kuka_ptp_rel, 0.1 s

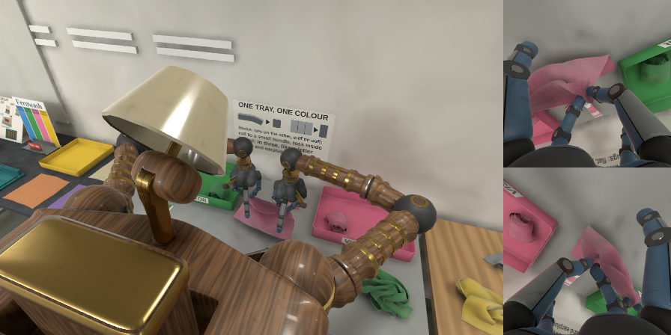R joints 40 93 -89 115 85 -87 -11, 646 -111 1031, 14 0 -99, 7 100 1, 2, tips 0 0 176, 115 0 177, -1 22 176, -115 0 177. L joints 36 95 -94 107 85 -82 3, 685 93 1012, 14 0 -99, -35 94 -5, 6, tips 0 11 178, 115 0 177, 2 -14 179, -128 0 172. Torso joints 317. Base. Camera -243 -282 1908, 75 29 -60, 35 -94 -1

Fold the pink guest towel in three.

R: PTP_REL {A1 0.25, A2 -0.51, A3 -0.53, A4 0.88, A5 -0.53, A6 0.15, A7 0.58}
R: GRIP(0.0)
L: PTP_REL {A1 0.07, A2 -0.35, A3 -0.44, A4 0.67, A5 -0.34, A6 -0.05, A7 0.34}
L: GRIP(0.2)
